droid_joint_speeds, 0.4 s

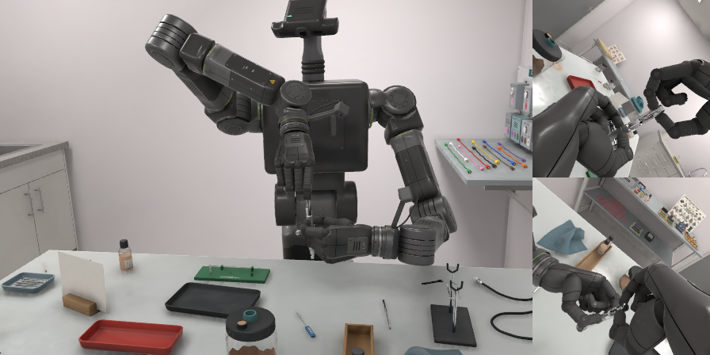R joints 130 21 -122 118 72 -61 105, 444 -39 220, 6 5 -100, 100 -3 6, 1, tips 18 34 106, 19 56 107, 6 44 72, -10 40 63, -21 39 58. L joints 35 12 -28 76 115 -71 16, 436 -43 172, -67 -74 11, -74 67 2, 0, tips 19 -35 106, 19 -55 108, 7 -45 63, -10 -43 56, -22 -42 51. Torso joints 369. Base. Camera 1378 -68 502, -97 -5 -24, -4 100 -4

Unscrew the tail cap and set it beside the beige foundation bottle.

[-0.07, 0.42, -0.11, -0.03, 0.07, 0.96, -1.53, 1.00, 0.000, 0.004, -0.001, -0.001, -0.005, 0.001, 0.000, 0.000, -0.010, 0.000, 0.000, -0.009, 0.001, 0.000, -0.004, 0.00, 0.00, 0.00, -0.01, 0.00, 0.00, -0.01, 1.00, 0.000, 0.000, 0.000, 0.000, 0.000, 0.000, 0.000, 0.000, 0.000, 0.000, 0.000, 0.000, 0.000, 0.000, 0.000, 0.003, 0.000, 0.000, 0.000]
